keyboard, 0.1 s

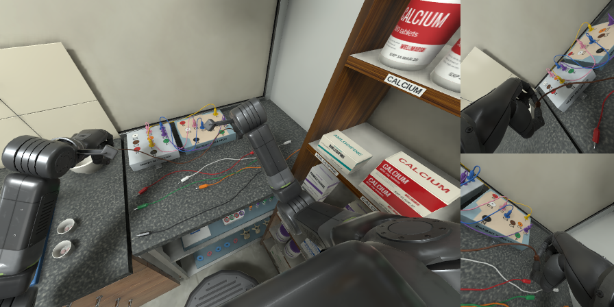R 30 431 496, 9 98 20, -18 -18 97, 2, tips 17 34 106, 19 58 108, 7 45 63, -10 43 57, -22 41 51. L -373 407 364, -13 96 25, 13 27 -96, 2, tips 17 -34 106, 19 -57 108, 6 -45 63, -10 -43 56, -22 -42 51. Base. Camera 571, 0 74 67, 100 0 0

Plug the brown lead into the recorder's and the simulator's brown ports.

R> a10 r3 w13 k1 e1 j4 x2 thumb 0 1 -1 L> a2 r1 w16 q1 l4 x1
